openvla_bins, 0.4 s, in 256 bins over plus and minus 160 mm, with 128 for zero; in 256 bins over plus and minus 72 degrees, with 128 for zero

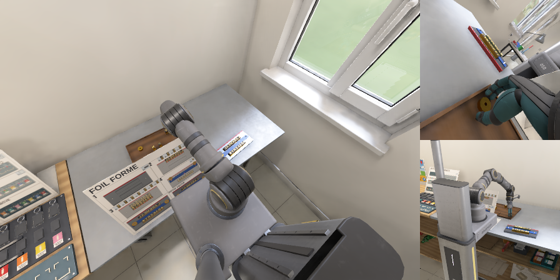R -111 -16 891, 0 54 84, 81 49 -32, 37, tips 12 15 105, 20 64 105, 5 64 105. Base. Head -34 58. Camera 766, 0 -54 -84

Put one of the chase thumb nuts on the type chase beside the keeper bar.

128 128 128 128 128 128 89 128 132 128 128 124 128 128 124 128 128 128 128 128 128
